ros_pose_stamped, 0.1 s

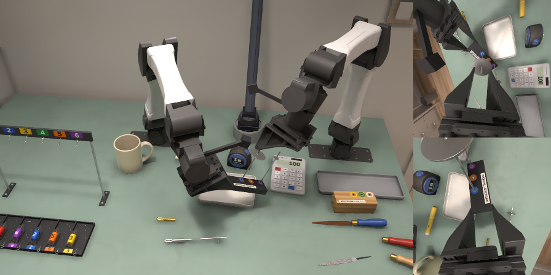R 348 -45 123, -14 36 -92, 92 40 1, 39. L 297 35 213, 21 -39 -90, -81 44 -38, 30. Camera 1100 -7 891, -76 -9 -64, -12 99 0
right_pose: {position: {x: 0.3480, y: -0.0450, z: 0.1234}, orientation: {x: -0.537, y: -0.820, z: -0.112, w: 0.160}}
right_gripper: {position: 0.0394}
left_pose: {position: {x: 0.2974, y: 0.0347, z: 0.2135}, orientation: {x: 0.478, y: -0.848, z: 0.229, w: 0.006}}
left_gripper: {position: 0.0301}

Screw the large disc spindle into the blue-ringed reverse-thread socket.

right_pose: {position: {x: 0.3478, y: -0.0450, z: 0.1233}, orientation: {x: -0.537, y: -0.820, z: -0.112, w: 0.160}}
right_gripper: {position: 0.0294}
left_pose: {position: {x: 0.2988, y: 0.0357, z: 0.2147}, orientation: {x: 0.307, y: -0.923, z: 0.229, w: -0.040}}
